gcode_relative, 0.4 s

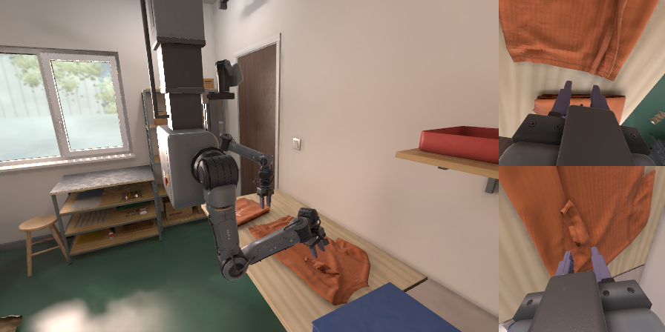R 493 -213 919, 37 4 -93, 92 10 37, 36. L 499 272 941, -1 -1 -100, -99 -12 1, 38. Base. Camera -182 -924 1587, 42 87 -27, 90 -44 -2

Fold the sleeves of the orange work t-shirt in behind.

T1 G91 G1 X-25.5 Y11.4 Z-22.8 A1.4 B-10.0 C0.0 S35.9
